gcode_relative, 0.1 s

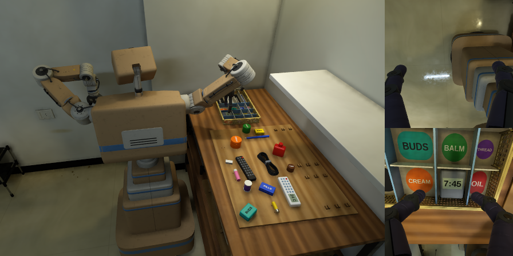R 191 -513 72, 1 1 -100, -100 6 -1, 70, tips 0 -44 146, 0 42 147. L 306 270 25, 0 0 -100, 0 -100 0, 126, tips 0 75 146, 0 -74 147. Base. Camera -1036 -63 882, 78 -15 -60, -18 -98 1

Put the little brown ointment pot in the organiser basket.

T1 G91 G1 X11.8 Y-1.3 Z1.5 A-0.3 B-0.2 C0.0 S126.1
T1 M100 (thumb) 0.0 -5.6 0.1
T1 M100 (index) 0.0 6.1 0.1
